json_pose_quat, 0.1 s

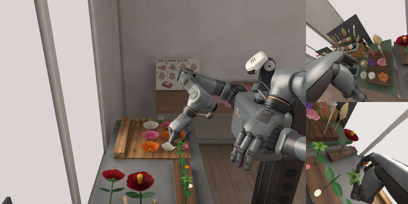R 449 117 260, 0 0 -100, 92 40 0, 12, tips 17 27 107, 26 67 109, 6 44 68, -13 41 61. L 299 478 472, 0 0 -100, -82 -58 -1, 96, tips 17 13 122, 29 -106 123, 6 -107 125, -18 -107 121. Base. Camera 594 1067 910, -3 -91 -42, -100 4 -1
{"right": {"position": [0.449, 0.117, 0.260], "rotation": [0.001, 0.548, 0.837, -0.002], "gripper": 0.012, "thumb": [0.017, 0.027, 0.107], "index": [0.026, 0.067, 0.109], "middle": [0.006, 0.044, 0.068], "ring": [-0.013, 0.041, 0.061]}, "left": {"position": [0.299, 0.478, 0.472], "rotation": [0.003, -0.888, 0.461, -0.001], "gripper": 0.096, "thumb": [0.017, 0.013, 0.122], "index": [0.029, -0.106, 0.123], "middle": [0.006, -0.107, 0.125], "ring": [-0.018, -0.107, 0.121]}, "base": [0.000, 0.000, 0.000]}

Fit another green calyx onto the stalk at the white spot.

{"right": {"position": [0.447, 0.119, 0.259], "rotation": [0.001, 0.547, 0.837, -0.002], "gripper": 0.008, "thumb": [0.018, 0.030, 0.106], "index": [0.026, 0.065, 0.108]}}
